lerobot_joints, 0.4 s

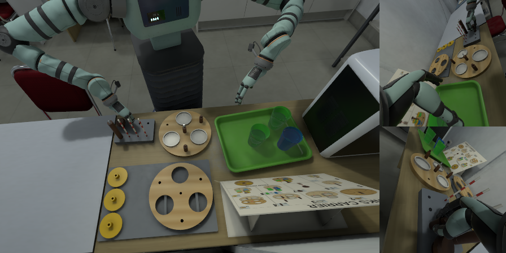R joints 13 86 -63 133 9 -37 76, 276 -282 56, 0 0 -100, 87 49 0, 12, tips 13 27 104, 20 51 105, 6 51 105. L joints 41 69 -41 117 98 -65 7, 433 197 204, 0 0 -100, -49 87 0, 81, tips 13 10 103, 18 -89 104, 3 -89 105. Torso joints 270. Base. Camera 829 -149 756, -51 14 -85, 33 94 -4
{"right_j1.pos": 13.2, "right_j2.pos": 85.6, "right_j3.pos": -63.3, "right_j4.pos": 132.6, "right_j5.pos": 9.2, "right_j6.pos": -36.5, "right_j7.pos": 76.4, "right_grip.pos": 14, "right_thumb_x.pos": 12.9, "right_thumb_y.pos": 26.8, "right_thumb_z.pos": 104.2, "right_index_x.pos": 20.0, "right_index_y.pos": 51.1, "right_index_z.pos": 105.2, "right_middle_x.pos": 5.8, "right_middle_y.pos": 50.7, "right_middle_z.pos": 105.3, "left_j1.pos": 41.1, "left_j2.pos": 68.7, "left_j3.pos": -40.7, "left_j4.pos": 117.5, "left_j5.pos": 98.4, "left_j6.pos": -65.0, "left_j7.pos": 6.8, "left_grip.pos": 100, "left_thumb_x.pos": 12.7, "left_thumb_y.pos": 10.3, "left_thumb_z.pos": 103.3, "left_index_x.pos": 17.8, "left_index_y.pos": -89.0, "left_index_z.pos": 104.3, "left_middle_x.pos": 3.4, "left_middle_y.pos": -89.5, "left_middle_z.pos": 105.3, "t1.pos": 270.3, "forward.pos": 0.0, "left.pos": 0.0, "turn_left.pos": 0.0}

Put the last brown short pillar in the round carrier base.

{"right_j1.pos": 19.0, "right_j2.pos": 84.1, "right_j3.pos": -63.7, "right_j4.pos": 137.8, "right_j5.pos": 19.1, "right_j6.pos": -45.2, "right_j7.pos": 75.0, "right_grip.pos": 0, "right_thumb_x.pos": 13.7, "right_thumb_y.pos": 35.4, "right_thumb_z.pos": 101.9, "right_index_x.pos": 19.3, "right_index_y.pos": 48.5, "right_index_z.pos": 104.4, "right_middle_x.pos": 5.2, "right_middle_y.pos": 46.0, "right_middle_z.pos": 103.6, "left_j1.pos": 41.1, "left_j2.pos": 68.7, "left_j3.pos": -40.7, "left_j4.pos": 117.4, "left_j5.pos": 98.4, "left_j6.pos": -65.0, "left_j7.pos": 6.8, "left_grip.pos": 100, "left_thumb_x.pos": 12.7, "left_thumb_y.pos": 10.2, "left_thumb_z.pos": 103.3, "left_index_x.pos": 17.8, "left_index_y.pos": -89.0, "left_index_z.pos": 104.3, "left_middle_x.pos": 3.5, "left_middle_y.pos": -89.4, "left_middle_z.pos": 105.3, "t1.pos": 270.4, "forward.pos": 0.0, "left.pos": -0.2, "turn_left.pos": 0.0}
